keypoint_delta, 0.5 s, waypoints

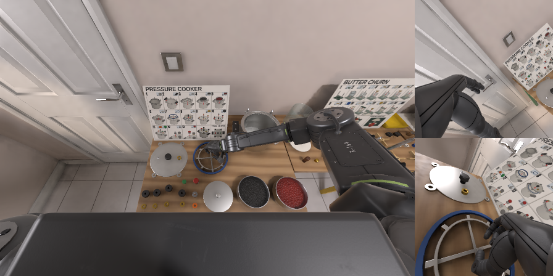R 20 663 305, -5 99 -14, -76 6 64, 13, tips 14 21 90, 14 56 91, 5 37 62, -8 33 55, -18 33 50. L -442 151 182, 0 100 0, 0 0 -100, 81, tips 13 11 103, 20 -89 104, 5 -90 105, -9 -33 56, -18 -32 51. Base. Head 0 58. Camera 694, 0 85 53, 100 0 0

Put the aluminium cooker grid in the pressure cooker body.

R501525501504499497497499503t500501500i499502500m499500500r500501500l500500501 L500500500501500501501500501t500500500i500500500m500500500r500500500l500500500 B500500500
